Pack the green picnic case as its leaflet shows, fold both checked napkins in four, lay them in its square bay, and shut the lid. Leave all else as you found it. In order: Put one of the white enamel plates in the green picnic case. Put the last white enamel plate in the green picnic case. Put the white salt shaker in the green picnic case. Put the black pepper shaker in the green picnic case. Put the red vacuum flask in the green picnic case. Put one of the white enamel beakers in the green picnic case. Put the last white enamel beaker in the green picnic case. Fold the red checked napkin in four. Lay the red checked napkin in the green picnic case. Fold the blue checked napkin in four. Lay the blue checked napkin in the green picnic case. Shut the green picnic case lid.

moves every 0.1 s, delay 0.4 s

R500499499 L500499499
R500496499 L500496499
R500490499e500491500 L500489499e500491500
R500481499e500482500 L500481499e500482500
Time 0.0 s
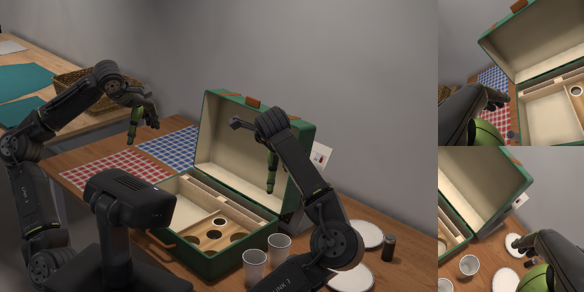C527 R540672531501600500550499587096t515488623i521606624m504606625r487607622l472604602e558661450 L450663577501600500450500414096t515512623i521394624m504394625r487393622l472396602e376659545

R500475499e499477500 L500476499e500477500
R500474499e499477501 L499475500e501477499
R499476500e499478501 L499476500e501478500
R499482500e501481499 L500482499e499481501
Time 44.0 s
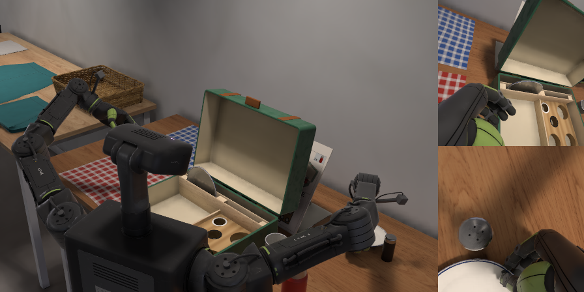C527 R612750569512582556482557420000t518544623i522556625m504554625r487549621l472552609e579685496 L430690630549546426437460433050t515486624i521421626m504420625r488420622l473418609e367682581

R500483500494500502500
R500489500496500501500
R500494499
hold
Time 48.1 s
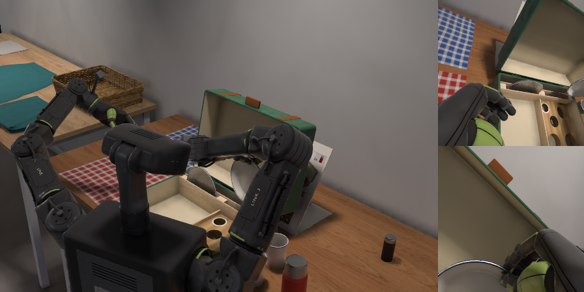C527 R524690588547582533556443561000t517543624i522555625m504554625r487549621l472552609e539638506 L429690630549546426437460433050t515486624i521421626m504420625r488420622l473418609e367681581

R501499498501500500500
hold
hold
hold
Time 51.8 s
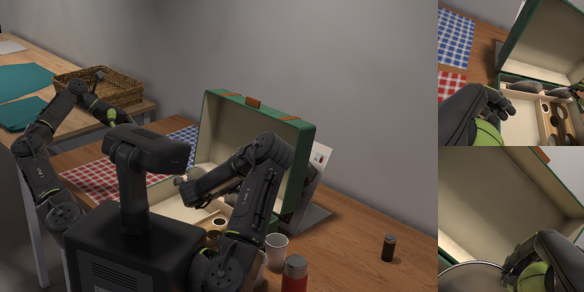C527 R520719592553575540550435557000t516543624i522555625m504554625r487550621l472552609e533652525 L429690630549546426437460433050t515486624i521421626m504420625r488420622l473418609e367681581

R501498499t496534480r501497498
hold
hold
hold
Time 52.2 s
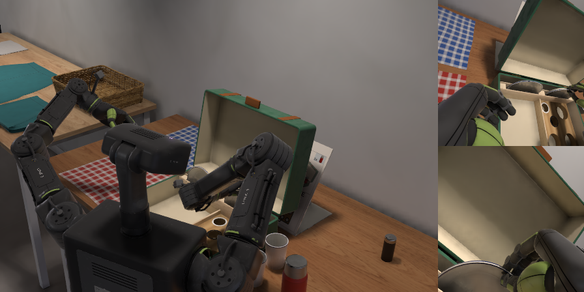C527 R520721592553575540550435557000t516543624i522555625m504554625r487550621l472552609e533654526 L429690630549546426437460433050t515486624i521421626m504420625r488420622l473418609e367681581

R500499498
hold
Rt497522490i498486494m500494497r500498499
Rt499504498i500497499m500499499r500499500
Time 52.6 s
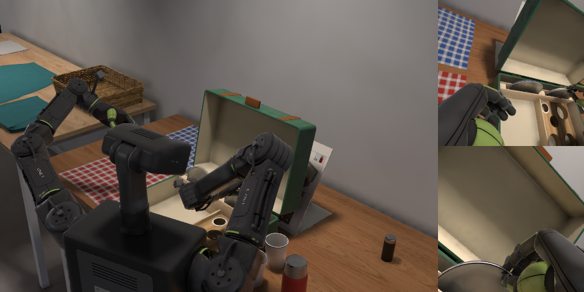C527 R520721592553575539550435557000t516543624i522555625m504554625r488550621l472552609e533653526 L430690630549546426437460433050t515486624i521421626m504420625r488420622l473418609e367681581

Rt500498500i500502500m500502500r500502500l500502500
Rt500497500i501504500m500504500r500504500l500504500
Rt499491500i500508500m500508500r499511500l500510500
Rt499486500i500512500m500510500r500509500l500513500
Rt499490500i499507500m500506500r500510500
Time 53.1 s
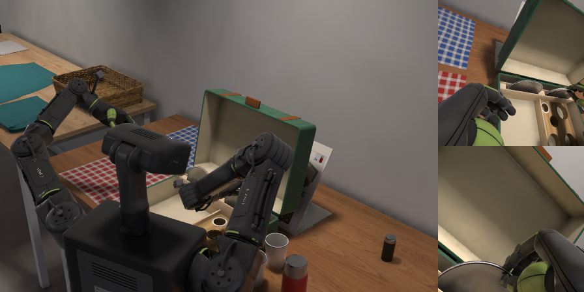C527 R520721592553575540550435557000t516542624i522556625m504555625r488550621l472552609e533653526 L429690630549546426437460433050t515486624i521421626m504420625r488420622l473418609e367681581

Ri499501500l501506500
hold
Rr500502501l500501500
hold
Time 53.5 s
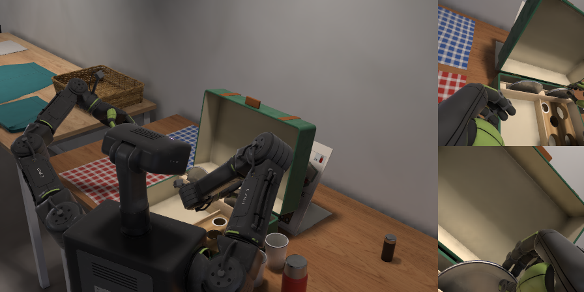C527 R520721592553575540550435557015t516533624i522564625m504563625r487559621l472562609e533653526 L429690630549546426437460433050t515486624i521421626m504420625r488420622l473418609e367681581

hold
R500492499i500501500m500501500 L501504498505499503500t500501500i500499500m500499500r500499500l500499500
R501484498 L502511497511499508500
R505474494500500501500 L503519496519498514500
R510469489498499503500 L504527495526497518500
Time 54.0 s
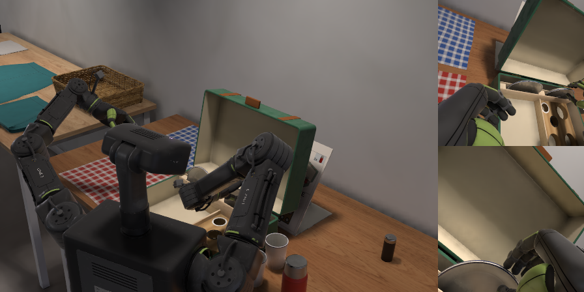C527 R520721592553575540550435557022t515528624i521565625m504565625r487566622l472568609e533653526 L429690630549546426437460433050t515486624i521421626m504420625r488420622l473418609e367681581

R519472479496497506500 L505533494530497522500
R529479470494495508500 L505536493531496524500
R537486463491495510500 L507536494531496524500
R540489459490494511500 L506538494529497523500e490503491
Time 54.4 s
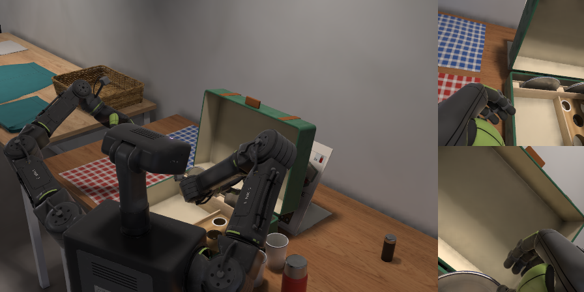C527 R521713591552576539551436557023t515528624i521566625m504566625r487566622l472568609e534650523 L430698630542567439444466424052t515486624i521420626m504419625r488419622l473417609e363682578

R540491457490494511500 L505537495523498518500
R540491457489494511500 L503534496517498513500
R539491458489494511500 L501527498510499507500
R540491459489494511500e535543433 L501517499
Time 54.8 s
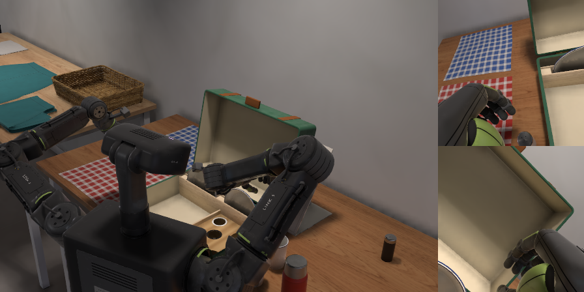C527 R533706577539586534554449567023t515528624i521566625m504566625r487566622l472568609e552644503 L431715629516596479456487411052t515487624i521420625m504419625r488419622l473417609e355684572

R540491458488494511500e529551442 L500508499
R541491458488494510500e520550451
R539492460489494509500
R535493463489494508500
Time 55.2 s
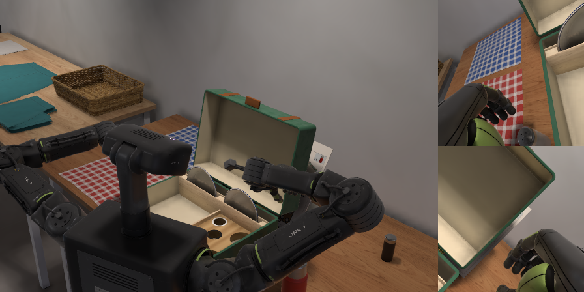C527 R550702559521595522554469579023t515528624i521566625m504566625r487566622l472568609e571652471 L432729629500600500459500409052t515487624i521420625m504419625r488419622l473417609e354686571

R526494472491495506500
R517496482494497504500
R509498492
R503498498
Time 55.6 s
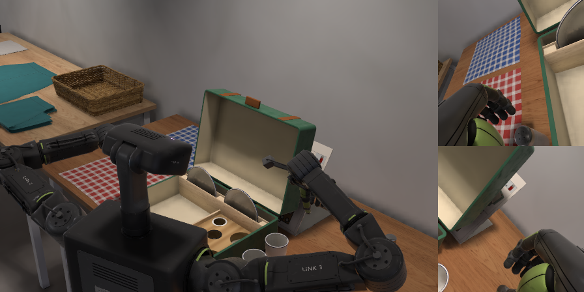C527 R566699541505600508549491587023t515528624i521566625m504566625r487566622l472568609e580673449 L432730629500600500459500409052t515487624i521420625m504419625r488419622l473417609e353687571

hold
hold
hold
hold
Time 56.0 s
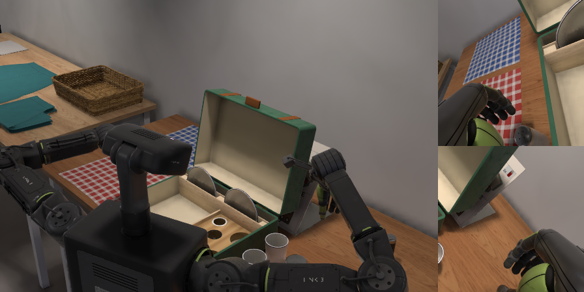C527 R572698534499600501546500589023t515528624i521566625m504566625r487566622l472568609e581679443 L432730629500600500459500409052t515487624i521420625m504419625r488419622l473417609e353687571

R499500500
hold
R499500500
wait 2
L500505500
